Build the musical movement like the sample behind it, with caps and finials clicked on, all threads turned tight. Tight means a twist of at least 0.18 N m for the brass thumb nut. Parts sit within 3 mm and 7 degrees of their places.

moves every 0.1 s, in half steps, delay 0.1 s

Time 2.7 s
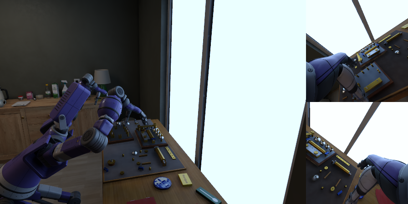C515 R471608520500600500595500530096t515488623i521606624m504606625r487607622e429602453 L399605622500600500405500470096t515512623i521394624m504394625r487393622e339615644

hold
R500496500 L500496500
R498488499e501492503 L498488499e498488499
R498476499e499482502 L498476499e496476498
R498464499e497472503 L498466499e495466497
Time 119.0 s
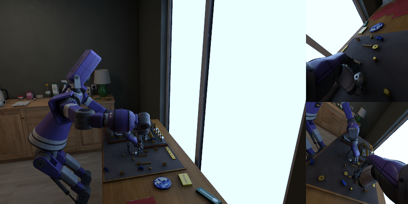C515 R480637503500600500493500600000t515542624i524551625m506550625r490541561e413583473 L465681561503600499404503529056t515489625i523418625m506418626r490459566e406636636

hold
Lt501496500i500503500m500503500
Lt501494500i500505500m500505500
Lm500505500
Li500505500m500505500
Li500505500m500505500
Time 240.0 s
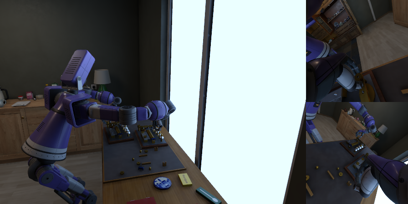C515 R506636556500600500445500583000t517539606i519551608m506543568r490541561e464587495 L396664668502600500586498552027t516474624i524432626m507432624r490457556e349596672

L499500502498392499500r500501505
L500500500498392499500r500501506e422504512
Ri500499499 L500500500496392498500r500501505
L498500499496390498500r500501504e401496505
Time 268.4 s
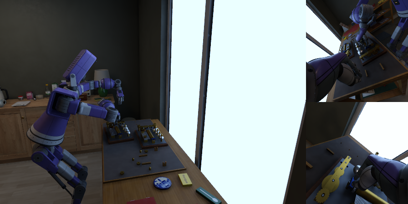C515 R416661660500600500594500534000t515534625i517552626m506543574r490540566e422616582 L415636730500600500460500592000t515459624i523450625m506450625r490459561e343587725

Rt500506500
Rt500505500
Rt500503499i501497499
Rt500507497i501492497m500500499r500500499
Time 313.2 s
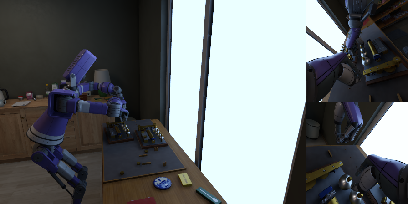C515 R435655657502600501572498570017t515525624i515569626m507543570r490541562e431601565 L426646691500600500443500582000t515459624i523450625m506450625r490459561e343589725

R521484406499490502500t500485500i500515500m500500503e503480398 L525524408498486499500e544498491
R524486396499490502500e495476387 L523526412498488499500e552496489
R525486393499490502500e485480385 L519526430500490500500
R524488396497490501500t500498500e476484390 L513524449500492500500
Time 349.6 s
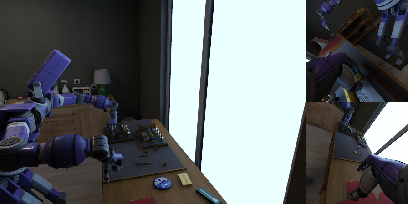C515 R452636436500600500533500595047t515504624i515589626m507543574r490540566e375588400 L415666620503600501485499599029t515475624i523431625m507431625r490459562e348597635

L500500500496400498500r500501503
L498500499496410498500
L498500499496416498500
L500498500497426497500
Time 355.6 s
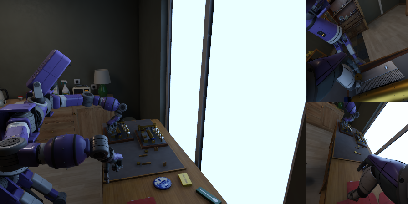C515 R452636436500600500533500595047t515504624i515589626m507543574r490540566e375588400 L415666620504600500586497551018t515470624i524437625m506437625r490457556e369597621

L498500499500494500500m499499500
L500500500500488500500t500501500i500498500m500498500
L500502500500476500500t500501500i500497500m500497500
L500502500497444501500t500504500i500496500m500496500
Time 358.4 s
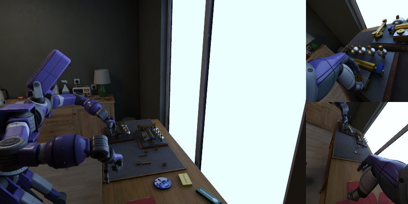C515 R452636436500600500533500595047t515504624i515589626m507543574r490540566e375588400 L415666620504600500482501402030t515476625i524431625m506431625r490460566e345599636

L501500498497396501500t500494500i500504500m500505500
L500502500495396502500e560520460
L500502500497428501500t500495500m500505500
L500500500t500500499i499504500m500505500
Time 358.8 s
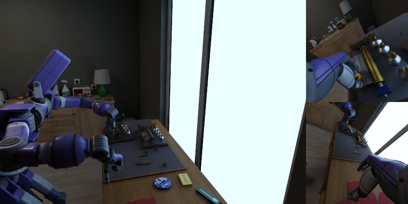C515 R452636436500600500533500595047t515504624i515589626m507543574r490540566e375588400 L415667620504600500553498415022t515472625i524434625m506435625r490460566e359604627

Lm499500500
L500500500500504500500t501500500i500504501m500499500
L501500498500512500500t501494499i500499500m500502499
L501500498500518500500t501489498i500502499m500505498r500500497
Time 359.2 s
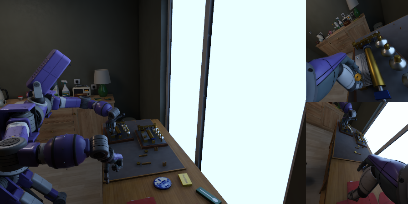C515 R452636436500600500533500595047t515504624i515589626m507543574r490540566e375588400 L415667620503600501556499417021t515473624i524437626m506435625r490460566e361604626

L500500500500544500500t501491498
L499500502502580501500t500491498i499504498m500506498r500500497
L499498502504598500500r500500497e443474538
L499500502504604500500t500489497i499504499m500506498r500500497
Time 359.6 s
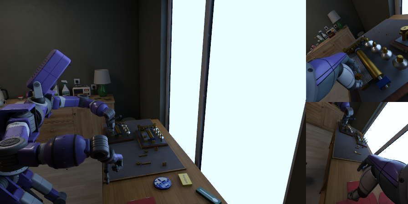C515 R452636436500600500533500595047t515504624i515589626m507543574r490540566e375588400 L415667620503600500516500401018t516470624i524437625m506437625r490459563e356603630

L500500500502604501500t500487496i499505499
L500500500502604501500t500486496m500506498r500500497
L500500500503604499500e414478529
L500500500503604499500m500507497r500499497
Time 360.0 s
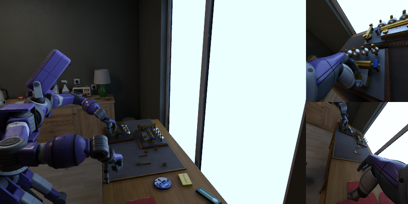C515 R452636436500600500532500595047t515504624i515589626m507543574r490540566e375588400 L415667620503600500442502418018t516470624i523437625m506437625r490459559e340598637

L502500501503604499500
L500500500503602499500
L500500500503588499500t500487496r500499499e469476505
L502500501500570500500
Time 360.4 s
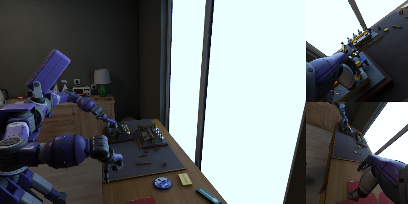C515 R452636436500600500533500595047t515504624i515589626m507543574r490540566e375588400 L415667620503600501402503481018t515469624i523437625m506437625r490458557e324594641

L502500501500562500500
L500500500503560499500
L502500501503560499500
L502500501503558499500
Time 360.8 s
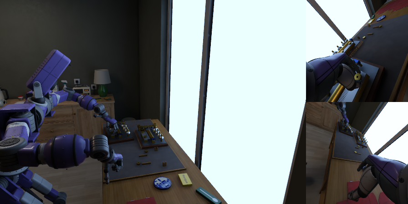C515 R452636436500600500533500595047t515504624i515589626m507543574r490540566e375588400 L415667620503600500404503528018t515470624i523437625m506437625r490458557e323591641

L502500501503558499500
L502500501502568501500e531524495
L501500498504586502500
L501500498504598502500t497487496r500499499
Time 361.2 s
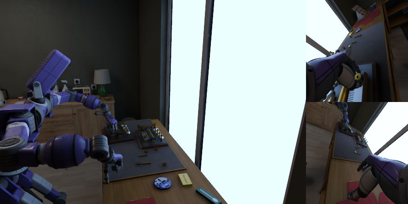C515 R452636436500600500533500595047t515504624i515589626m507543574r490540566e375588400 L415667620503600501428502569018t516469624i523436625m506437625r490458557e328594641

L501500498502604501500
L501500498502604501500
L501500498504606502500e599508458
L501500498505608503500
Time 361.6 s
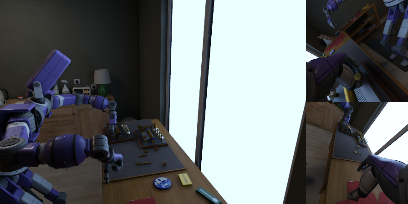C515 R452636436500600500533500595047t515504624i515589626m507543574r490540566e375588400 L415667620504600500496500600018t515469624i523437625m506437625r490457556e344599636

L501500498505606503500e591496445
L501500498505604503500
L499500497505606503500
L499498497505584503500e541490468
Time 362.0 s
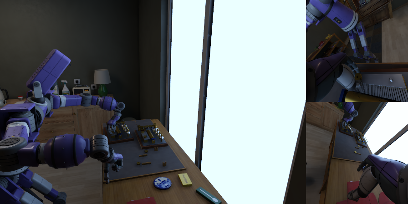C515 R452636436500600500533500595047t515504624i515589626m507543574r490540566e375588400 L415667620504600500567498574018t515469624i523437625m506437625r490457556e364599625

L501498498504546502500
hold
hold
hold
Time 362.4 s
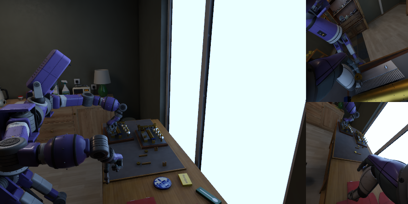C515 R452636436500600500533500595047t515504624i515589626m507543574r490540566e375588400 L415667620504600500586497551018t515470624i523437625m506437625r490457556e369597621

Lt499493498i500502499m500504498
L499500497502498501500t500499500i500501500m500501500
L498500499500496500500t500501500i500499500m500499500
L500500500500494500500t500501500i500498500m500498500
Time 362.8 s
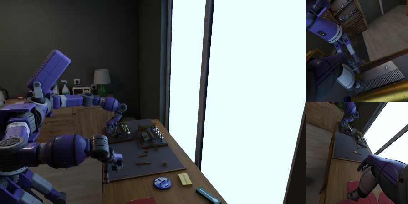C515 R452636436500600500533500595047t515504624i515589626m507543574r490540566e375588400 L415667620503600500585497552019t516471624i524436625m506437625r490457556e369597621

L500500500500488500500t499501500i500497500m500497500
L500500500500478500500t500502500i500497500m500497500
L497500501498446499500t500503500i500497500m500497500
L498500499498414499500i500499500
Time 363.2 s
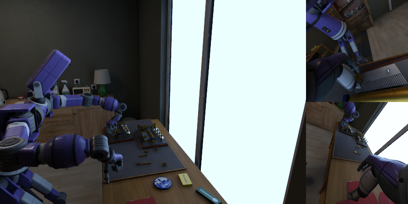C515 R452636436500600500533500595047t515504624i515589626m507543574r490540566e375588400 L415667620504600501577497564025t515473624i524433625m506433625r490457556e368598622

L499500502496398500500t500502500i500499500m500498500r500502505e434500547
L499500502494396499500r500501505
L499498502496394498500i500499500r500501505
L500498500496396498500r500501505e407488545
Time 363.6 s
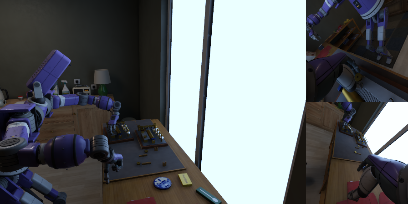C515 R452636436500600500533500595047t515504624i515589626m507543574r490540566e375588400 L415667620503600501512499599029t515475624i524432625m506431625r490458560e355598631

L500500500495396497500r500501505
L500500500495396497500r500501504
L497500501496406498500
L497500501496414498500
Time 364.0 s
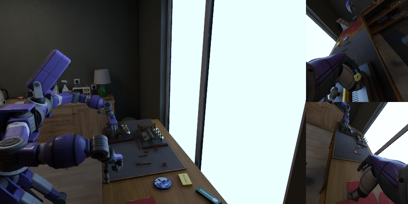C515 R452636436500600500533500595047t515504624i515589626m507543574r490540566e375588400 L415667620503600501440501580029t515475624i524431625m506431625r490459565e335596639

L498500499496422498500e452478509
L499498497496432498500
L501498498496438498500
L501500498496440498500
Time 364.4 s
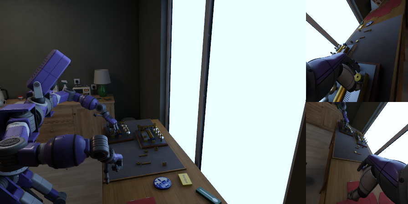C515 R452636436500600500533500595047t515504624i515589626m507543574r490540566e375588400 L415667620503600501407502537029t515475624i524431625m506431625r490459566e325592641

L501500498498438499500
L500500500497436501500
L501500503498432499500
L502500501498422499500
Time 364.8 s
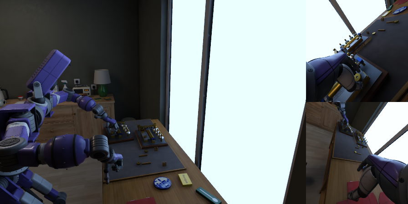C515 R452636436500600500533500595047t515504624i515589626m507543574r490540566e375588400 L415667620503600500400503491029t515475624i524431625m506431625r490459566e323593641

L502500501496408498500
L502498501496398498500
L502500501498396499500e581514482
L502500501497396501500
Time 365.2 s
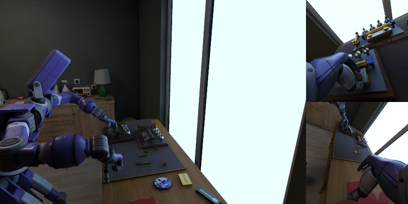C515 R452636436500600500533500595047t515504624i515589626m507543574r490540566e375588400 L415667620504600500430502429029t515475624i524431625m506431625r490459566e331596640

L502500501497396501500
L498502499497396501500
L499502497497394503500t500499500m500501500e578520459
L501502498497396503500t500495500i500504500m500505500
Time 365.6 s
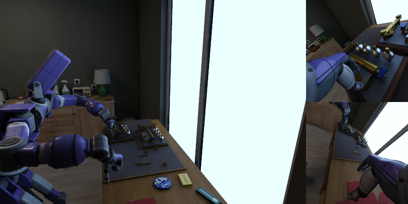C515 R452636436500600500533500595047t515504624i515589626m507543574r490540566e375588400 L415667620504600500501500400029t515475624i524431625m506431625r490459566e349601634

L501500498497398501500
L498502499497430501500t500495500m500505500
Lt500501500i500504500m500505500
Lt500501500i500504500m500501500
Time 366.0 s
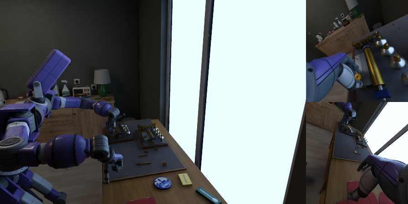C515 R452636436500600500533500595047t515504624i515589626m507543574r490540566e375588400 L415667620504600501558498419021t515472625i524435625m506436625r490459566e360605626

L500500500500504500500m500499500
L501500498500512500500t500493499i499500500m500502499
L501500498500520500500t501487497i499502499m500506498r500500498
L500500500502544501500t501489497r500500497e481484518
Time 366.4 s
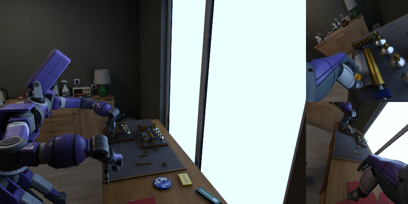C515 R452636436500600500533500595047t515504624i515589626m507543574r490540566e375588400 L415667620504600501553499415020t515471624i524436625m506436626r490459566e360605626

L499500502502578501500i500505499m500506498
L502500501502598501500t500490498i500505499m500506498r500500497
L502500501503602499500t500488497i499506498r500500497e434476538
L500500500504604500500t500487496m500507497
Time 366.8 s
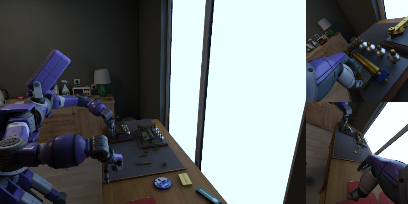C515 R452636436500600500533500595047t515504624i515589626m507543574r490540566e375588400 L415667620503600500497500400018t516470624i524437625m506437625r490459562e352602632

L500500500504604500500t500485496r500500497
L500500500502604501500
L500500500502604501500t500486496r500499497e417478521
L500500500503602499500m500508497
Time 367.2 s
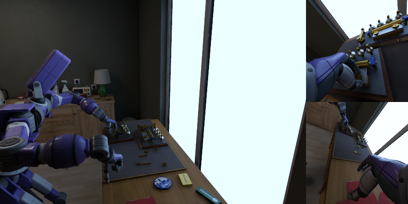C515 R452636436500600500533500595047t515504624i515589626m507543574r490540566e375588400 L415667620502600500427502432018t515470624i523437625m506437625r490459558e335597639

L500500500503600499500
L500500500502590501500i499506498r500499499e464482506
L500500500500572500500
L500500500501562498500
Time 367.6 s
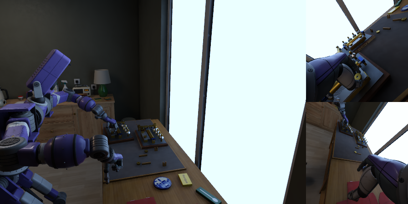C515 R452636436500600500533500595047t515504624i515589626m507543574r490540566e375588400 L415667620502600501400502495018t515469624i523437625m506437626r490458557e323593641

L500500500503558499500
L502500501502558501500
L502500501502560501500
L503500499503558499500t500488497m499508497r500499499
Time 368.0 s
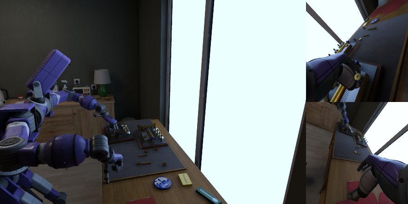C515 R452636436500600500533500595047t515504624i515589626m507543574r490540566e375588400 L415667620503600501407502538018t516470624i523437625m507437626r490458556e324592641

L500500500503568499500t499487496
L500500500502584501500
L501500498502596501500
L501500498504602502500
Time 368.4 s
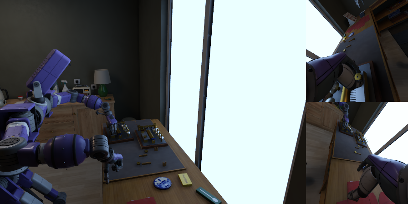C515 R452636436500600500533500595047t515504624i515589626m507543574r490540566e375588400 L415667620503600501441501581017t516470624i523437625m506438625r490457555e331595640

L501500498504606502500
L501500498504606502500
L501500498504606502500e595506451
L501500498505604503500e592494448
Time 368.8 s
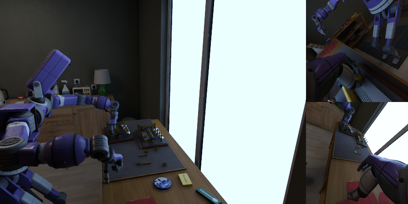C515 R452636436500600500533500595047t515504624i515589626m507543574r490540566e375588400 L415667620504600500516500599017t516470624i523437625m506438625r490457555e350599633

L501500498505604503500
L501500498505604503500
L501500498505584503500e540490466
L500498500505546503500t497487496i500506499
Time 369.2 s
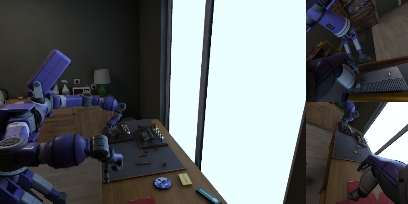C515 R452636436500600500533500595047t515504624i515589626m507543574r490540566e375588400 L415667620504600499579497561017t516470624i523437625m506438625r490457555e366599623

L498498499504514502500
Lt497489497i500505499m500506497
L500500500t498490497i499503499
Lm500505498
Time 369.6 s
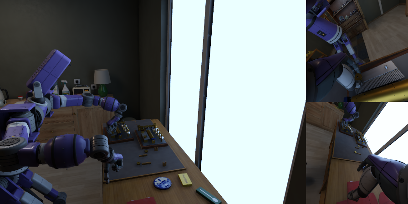C515 R452636436500600500533500595047t515504624i515589626m507543574r490540566e375588400 L415667620503600500586497551018t514470624i524437625m506438625r490457555e369598621

hold
Lt499495499i500502500m500503499
L501500498500498500500t500499500i500501500m500501500
Lt500501500i500499500m500499500
L500500500500496500500t500501500i500498500m500498500
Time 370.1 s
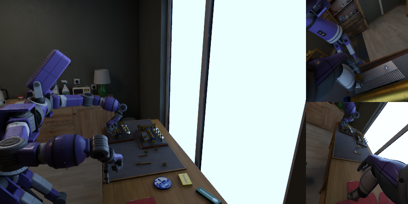C515 R452636436500600500533500595047t515504624i515589626m507543574r490540566e375588400 L415667620503600501586497551019t515471625i524437625m506437626r490457555e369598621

L500500500500492500500t500502500i500498500m500498500
L500500500500486500500t500502500i500497500m500497500
L500500500498464499500t500504500i500497500m500497500
L499500502496430498500t500503500m500496500r500501503
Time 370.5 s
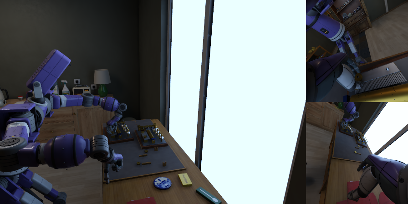C515 R452636436500600500533500595047t515504624i515589626m507543574r490540566e375588400 L415667620503600501580497559024t515474625i524434625m506434626r490457555e368598621

L499500502496406498500i500498500r500501505e445500543
L497500501496398500500r500501505
L498500499496398500500r500501505
L500500500496398498500r500501505e408492548
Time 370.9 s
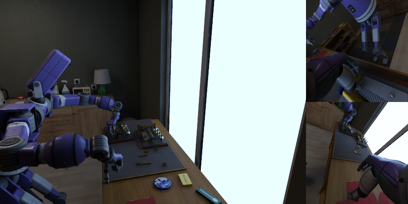C515 R452636436500600500533500595047t515504624i515589626m507543574r490540566e375588400 L415667620503600501524498597030t515476625i524431625m506431626r490458560e357598629

L500500500496396498500m501500500r500501504
L500498500495394497500r500501503
L498500499495400497500r500501502
L498500499496408498500e428478517
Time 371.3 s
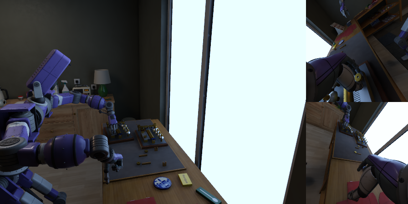C515 R452636436500600500533500595047t515504624i515589626m507543574r490540566e375588400 L415667620503600501449501586030t515476625i524431625m507431626r490459565e338597638

L498500499498418499500
L500500500496428498500
L499500497496438498500
L499500497496442498500
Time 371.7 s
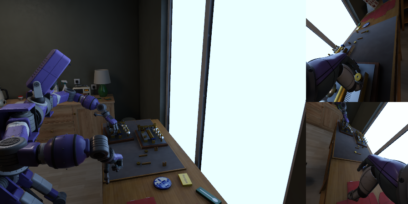C515 R452636436500600500533500595047t515504624i515589626m507543574r490540566e375588400 L415667620503600501410502543030t515476625i524431625m507431626r490460566e325593641

L501500498498442499500
L500500500498438499500
L502500501498436499500
L502498501498434499500
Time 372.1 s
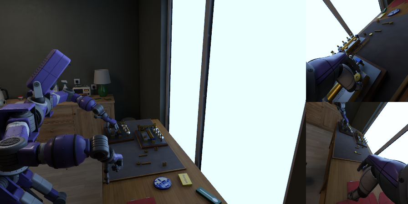C515 R452636436500600500533500595047t515504624i515589626m507543574r490540566e375588400 L415667620503600500400503499030t515476625i524431625m507431626r490460566e322593641

L502500501498418499500
L502500501496404498500
L502500501496396498500e570518486
L502500501496394498500
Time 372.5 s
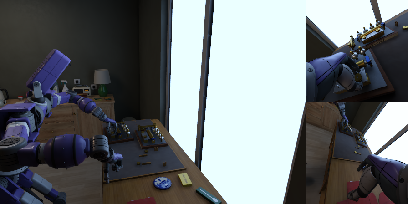C515 R452636436500600500533500595047t515504624i515589626m507543574r490540566e375588400 L415667620503600500420503440030t515476625i524431625m507431626r490460566e328596640

L502498501497394501500e590516473
L500500500497396503500
L500500500497394501500
L498504499497398501500t500496500i500502500m500503500e573520461
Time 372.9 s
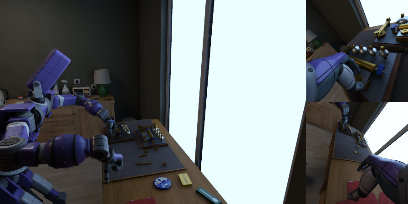C515 R452636436500600500533500595047t515504624i515589626m507543574r490540566e375588400 L415667620504600500487500401030t515476625i524431625m507431626r490460566e346600635

L501502498497396503500t500494500i500504500m500506500
L501500498497402503500i500504500
L499500497497442501500t500495500i500505500m500506500
Lt501500499i500505500m500501499
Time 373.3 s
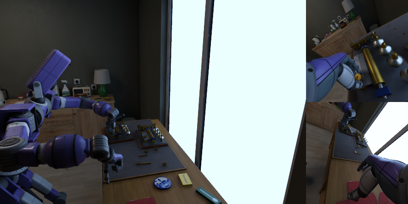C515 R452636436500600500533500595047t515504624i515589626m507543574r490540566e375588400 L415667620503600500556498417021t514472625i524435625m507435626r490460566e360605627

Lt501496499i499501500m499503499
L500500500500506500500t502488497i499503499m499506497r500500498
L501500498500514500500t502483495i499504498m499508497r500500497
L500500500502524501500t501485496i499505498m500507497
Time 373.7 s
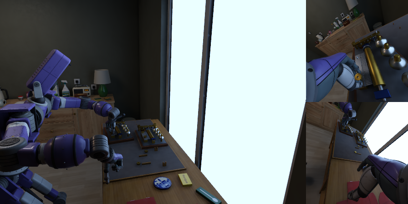C515 R452636436500600500533500595047t515504624i515589626m507543574r490540566e375588400 L415667620503600500556498417018t515470624i524436625m506437625r490460565e360605626

L499500502502554501500t501486496i499507498m500508497r500500497e475482521
L501500503503586499500t500486496r500500497
L501500503503602499500t500485495m500508497
L502500501504604500500t500482495i499508498m500509497r500500497e430478538
